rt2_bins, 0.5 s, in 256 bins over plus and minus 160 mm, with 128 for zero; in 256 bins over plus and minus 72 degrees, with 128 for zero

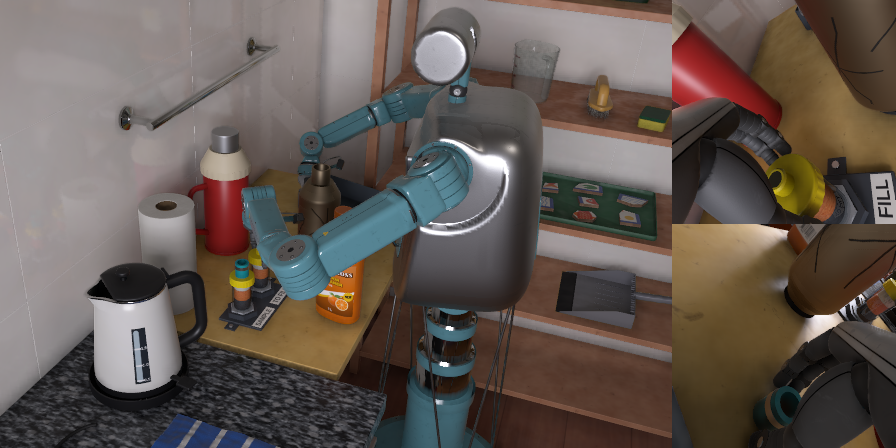R 426 -248 823, 0 0 -100, -19 98 0, 44, tips 15 17 125, 21 76 125, 4 76 126. L 458 79 910, -4 -2 -100, -48 88 1, 64, tips 15 -8 124, 21 -86 126, 4 -86 125. Base. Camera -45 1546 1849, 19 -86 -48, -97 -25 5

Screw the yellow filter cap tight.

0 128 128 128 128 128 128 139 128 128 128 128 128 128 128 128 128 129 128 129 128 128 198 87 128 128 128 128 128 128 128 128 128 128 128 128
